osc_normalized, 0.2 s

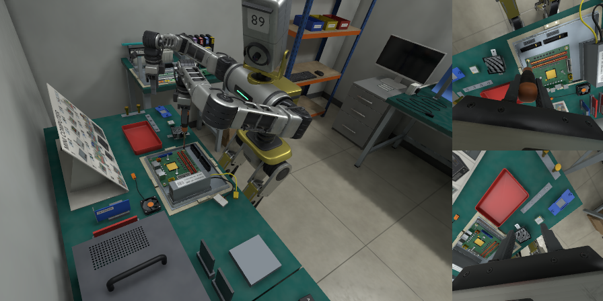R 341 -330 220, 0 0 -100, -50 -87 0, 52. L 299 -108 193, 0 0 -100, 52 85 0, 28. Base. Camera 677 675 777, -47 -60 -64, -84 52 13

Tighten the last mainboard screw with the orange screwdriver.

[0.000, 0.000, 0.000, 0.000, 0.000, 0.000, 0.05, 0.002, 0.002, 0.000, -0.001, 0.002, 0.670, 0.66, 0.000, 0.000, 0.000]
